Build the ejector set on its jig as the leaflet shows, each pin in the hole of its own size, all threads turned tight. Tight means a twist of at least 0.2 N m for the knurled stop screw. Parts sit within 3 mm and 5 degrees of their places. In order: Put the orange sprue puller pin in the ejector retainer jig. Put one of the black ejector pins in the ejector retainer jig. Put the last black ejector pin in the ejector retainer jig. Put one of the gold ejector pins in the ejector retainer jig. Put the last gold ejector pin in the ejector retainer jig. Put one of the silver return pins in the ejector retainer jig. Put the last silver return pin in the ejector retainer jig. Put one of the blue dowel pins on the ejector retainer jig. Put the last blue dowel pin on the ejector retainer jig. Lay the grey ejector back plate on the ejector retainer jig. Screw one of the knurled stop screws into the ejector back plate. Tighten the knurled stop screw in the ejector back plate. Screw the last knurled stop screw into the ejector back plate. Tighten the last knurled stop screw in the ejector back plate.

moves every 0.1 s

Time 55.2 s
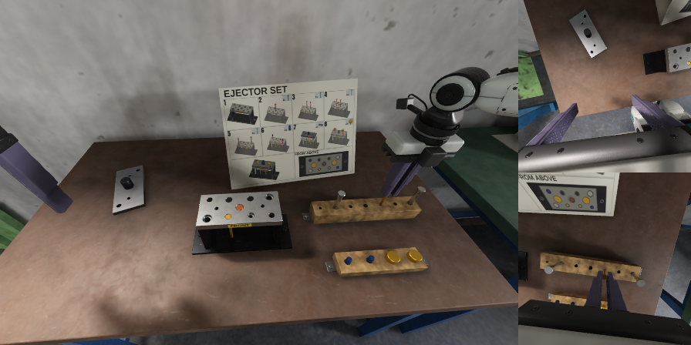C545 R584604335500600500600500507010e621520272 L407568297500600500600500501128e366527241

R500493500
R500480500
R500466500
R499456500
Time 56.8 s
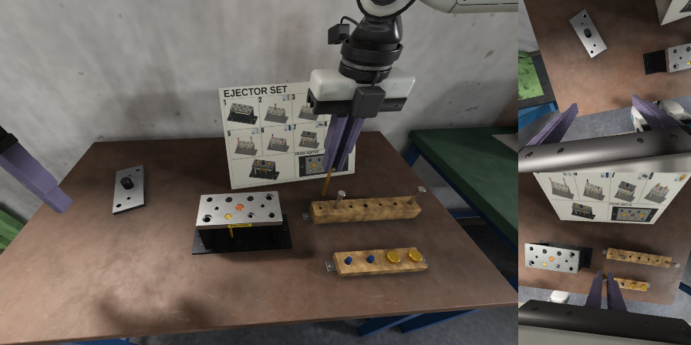C545 R536570323501600500600499507010e598499281 L407567297500600500600500501128e366527241

R450500488e467492513
R450500488e465493512
R451500488e464494511
R451500488e462495509
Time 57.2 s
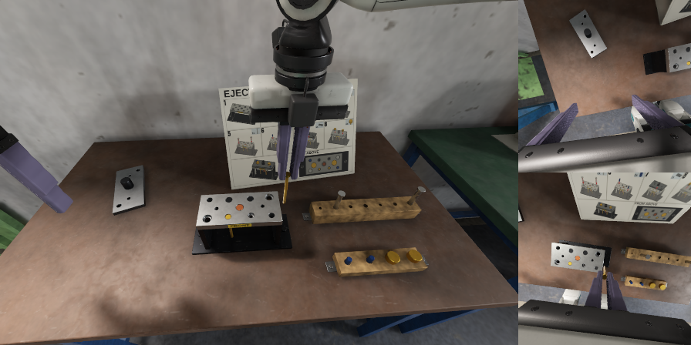C545 R512570317501600500600499507010e582496287 L407568297500600500600500501128e366527241

R455502489
R463504491
R475507494
R487509497
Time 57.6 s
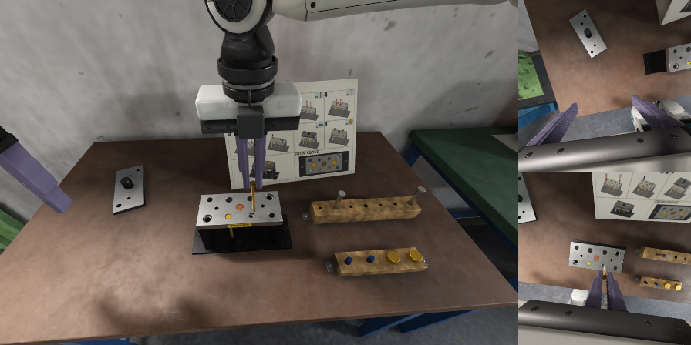C545 R497573313501600500600499507010e568496290 L407567297500600500600500501128e366527241

R495507499
hold
hold
hold
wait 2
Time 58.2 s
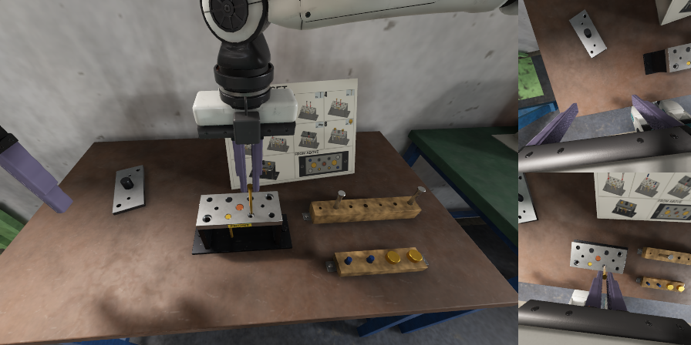C545 R497574313500600500600500507010e567497290 L407567297500600500600500501128e366527241

R500507500
R500515500
R500523500e499506504
R500529500e498508505
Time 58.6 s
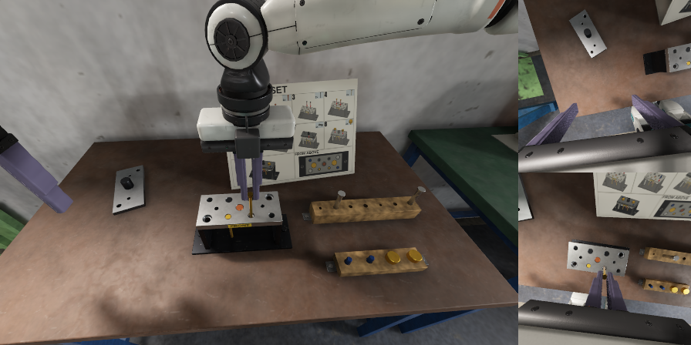C545 R497582313500600500600500507010e567499292 L407568297500600500600500501128e366527241

R500535499e497513507
R500536500e497514507
R500528500
R500517500
